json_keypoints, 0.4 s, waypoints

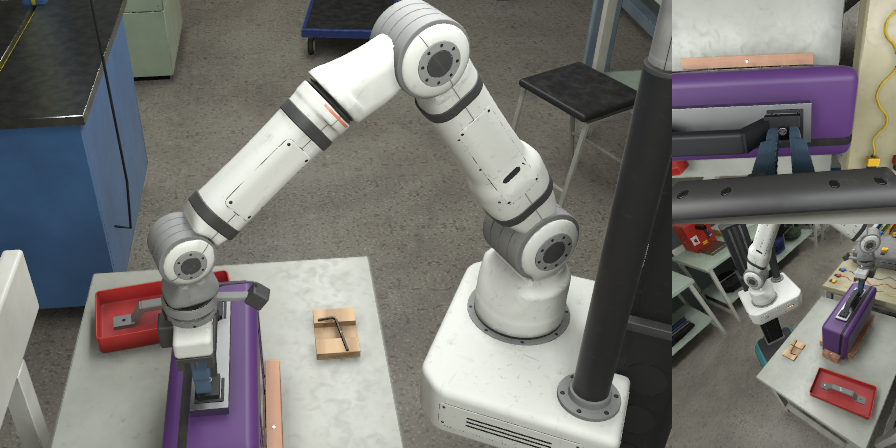R 414 395 974, 0 0 -100, -51 86 0, 12. Base. Camera -68 1035 1793, 32 -74 -59, -92 -39 -2
{"arm": {"points": [414.4, 394.8, 1093.9, 422.4, 381.0, 973.8, 405.9, 408.9, 973.9]}, "base": [0.0, 0.0, 0.000]}

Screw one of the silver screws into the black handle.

{"arm": {"points": [410.0, 397.6, 1094.2, 425.3, 392.9, 974.2, 394.2, 402.1, 974.3]}, "base": [1.0, 0.0, -0.001]}
